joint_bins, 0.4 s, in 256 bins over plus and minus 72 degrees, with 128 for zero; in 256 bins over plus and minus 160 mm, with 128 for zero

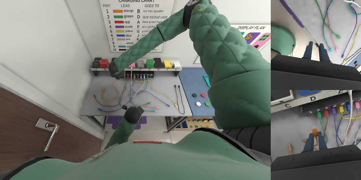R joints 98 16 -127 108 59 -63 115, 729 28 924, 42 -8 -90, -17 -99 1, 15. L joints -9 7 -47 136 -8 -101 77, 383 -76 872, 34 -22 -92, 48 -80 37, 21. Torso joints 800. Base. Head -9 54. Camera 132 -12 1549, 57 -9 -82, -16 -99 0

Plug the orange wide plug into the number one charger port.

113 127 131 110 120 131 119 0 127 129 128 127 128 130 128 49 135 128 128 128 128 128
